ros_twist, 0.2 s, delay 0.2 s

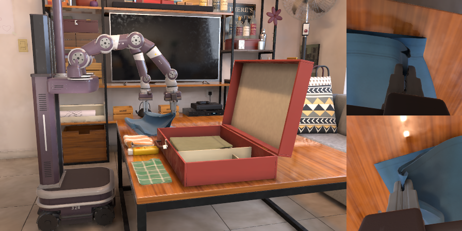R 579 -187 128, 7 0 -100, -100 0 -7, 3. L 465 213 80, -1 0 -100, 100 1 -1, 7. Base. Camera 202 -1848 423, 22 96 -18, 98 -22 0

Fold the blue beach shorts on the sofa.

right_twist: {linear: {x: 0.030, y: -0.001, z: -0.070}, angular: {x: 0.00, y: 0.00, z: 0.00}}
right_gripper: {position: 0.000}
left_twist: {linear: {x: 0.014, y: 0.002, z: -0.031}, angular: {x: 0.00, y: 0.00, z: 0.00}}
left_gripper: {position: 0.006}
cmd_vel: {linear: {x: 0.000, y: 0.000}, angular: {z: 0.00}}
